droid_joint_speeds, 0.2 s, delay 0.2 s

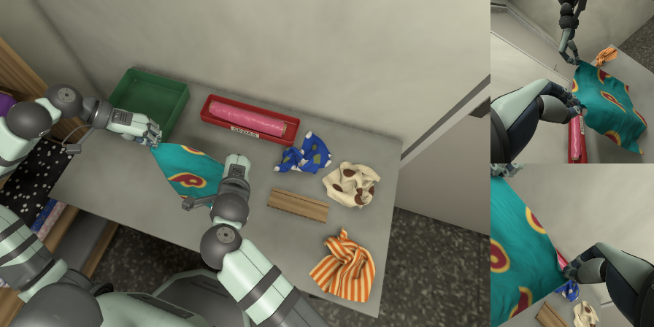R joints 162 26 64 112 57 -14 -6, 462 -57 306, 21 13 -97, 96 15 23, 0, tips 11 37 105, 15 44 106, 3 42 106, -10 39 102. L joints 149 48 64 90 46 -57 -85, 460 157 327, 7 -21 -97, -29 93 -23, 0, tips 13 -37 103, 18 -49 105, 3 -47 104, -11 -44 102. Torso joints 591. Base. Camera 220 -182 957, 39 15 -91, 34 -94 -1

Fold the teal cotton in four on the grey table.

[-0.02, -0.06, 0.08, -0.08, 0.13, -0.03, -0.12, 1.00, 0.000, 0.000, 0.000, 0.000, 0.000, 0.000, 0.000, 0.000, 0.000, 0.000, 0.000, 0.000, 0.03, -0.02, -0.05, -0.02, 0.03, -0.06, -0.07, 1.00, 0.000, 0.000, 0.000, 0.000, 0.000, 0.000, 0.000, 0.000, 0.000, 0.000, 0.000, 0.000, 0.000, 0.000, 0.000, 0.00]
